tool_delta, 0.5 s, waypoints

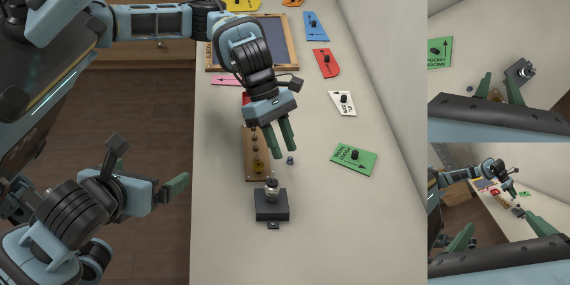R -110 615 762, 38 36 85, 92 -6 -39, 110. L 143 784 1049, 33 86 -38, -75 0 -66, 33. Base. Camera 884, -1 59 81, 100 1 0

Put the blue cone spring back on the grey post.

R500500500 L441424520509501485500 B500500500
